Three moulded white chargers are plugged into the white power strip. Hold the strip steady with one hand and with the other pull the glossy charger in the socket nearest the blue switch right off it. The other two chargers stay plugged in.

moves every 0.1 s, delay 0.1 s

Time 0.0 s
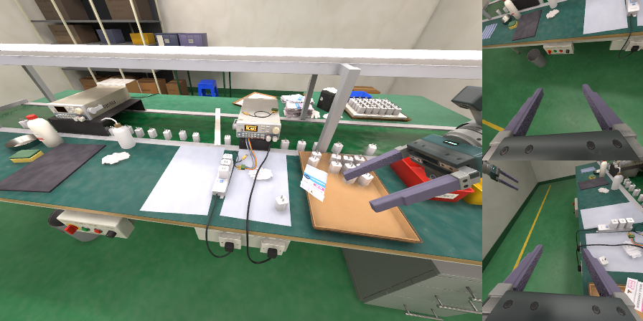C541 R551560295416555495511526596080e597510246 L400563223473575560596524513080e464526159

hold
R497500502505498499500 L501500504499505504500
R493500506513494498500 L503500509497513510500
R489500510523489497500 L505500515495522518500
R485500513530485495500 L507500520493529524500
R483500515534482494500 L508500523492533527500
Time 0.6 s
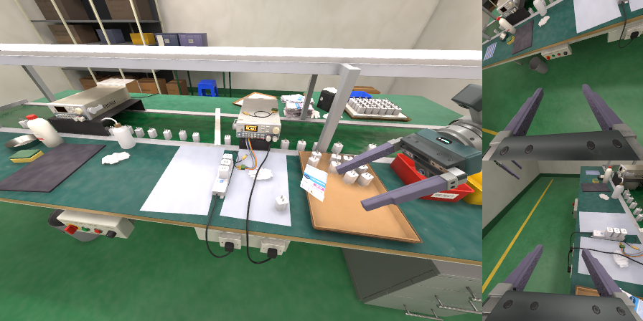C541 R547560299419559500499498600080e596511245 L402563228473573563588545485080e462525157

R482500516534481493500 L508501524492533529500
R482500516534480492500 L508501524492533529500
R483499515533480491500 L508501524492533530500
R483499515532479490500 L507500524492532530500
R483500515532478489500 L508501524492532530500
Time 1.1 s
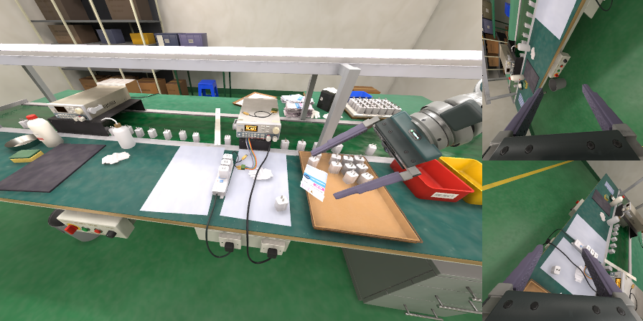C541 R539560307427568510461447576080e594513247 L406564240474569568533572440080e455523155

R483500515531478489500 L508500524492531531500
R483499515530477488500 L508501523492531532500
R483499516529477487500 L508501523492531532500
R483499516529476486500 L508501524492530532500
R483499515528476486500 L508500524493529533500
